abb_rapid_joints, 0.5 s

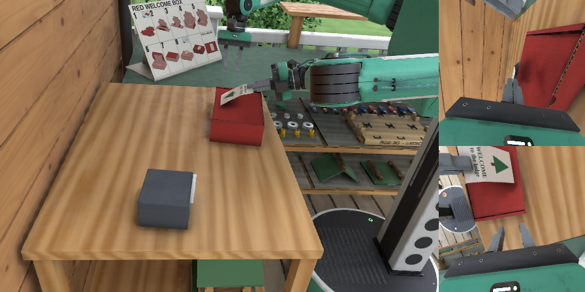R joints 96 42 -101 90 104 -71 -42, 652 -193 143, 3 26 -96, 100 -6 2, 34. L joints 86 11 -111 113 7 -95 21, 593 -43 137, 95 -5 -30, -30 2 -95, 0. Torso joints 637. Base. Camera 734 1012 605, -5 -83 -55, -100 0 8
T_ROB_R: MoveAbsJ [96.4,42.0,-101.3,89.9,104.2,-70.8,-41.8], vmax, fine, tool0;
T_ROB_R: g_MoveTo 34.1;
T_ROB_L: MoveAbsJ [85.8,11.5,-111.0,113.5,7.5,-95.2,20.8], vmax, fine, tool0;
T_ROB_L: g_MoveTo 0.2;
Set_torso [636.5];
Set_base [0.0,0.0,0.0];

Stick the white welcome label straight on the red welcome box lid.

T_ROB_R: MoveAbsJ [98.2,24.8,-105.5,83.6,100.1,-75.6,-30.3], vmax, fine, tool0;
T_ROB_R: g_MoveTo 15.7;
T_ROB_L: MoveAbsJ [83.4,10.8,-112.8,112.8,5.0,-96.1,22.3], vmax, fine, tool0;
T_ROB_L: g_MoveTo 0.0;
Set_base [0.1,0.0,0.0];
